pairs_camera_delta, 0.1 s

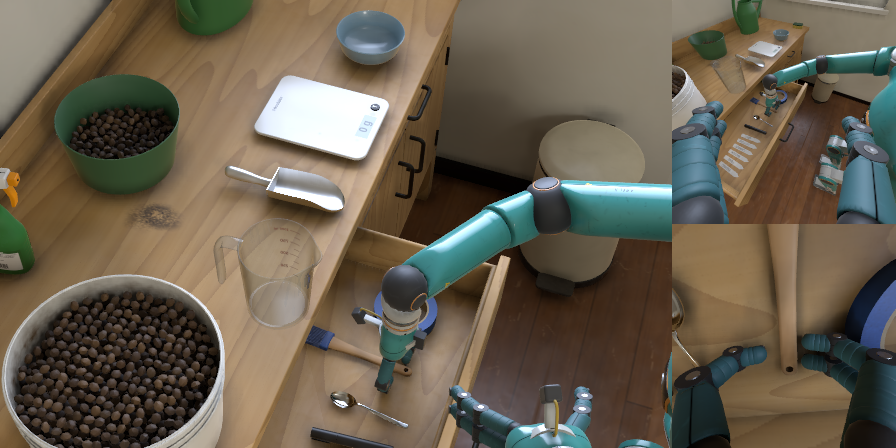R 99 253 1818, -3 65 76, 41 -68 61, 34, tips 0 -26 129, 12 25 130, -12 25 130. L 214 205 1229, -11 -33 94, 99 -4 10, 126, tips 0 75 145, 12 -74 147, -12 -74 147. Camera 1540, 2 -65 -76

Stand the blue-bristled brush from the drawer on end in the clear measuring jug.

R: rotation rx=-0.1 ry=+0.0 rz=+0.0 grip=-8 thumb thumb_x=+0 thumb_y=+4 thumb_z=+0 index index_x=+0 index_y=-4 index_z=+1 middle middle_x=+0 middle_y=-4 middle_z=+1 | L: position x=-1 y=+0 z=+0
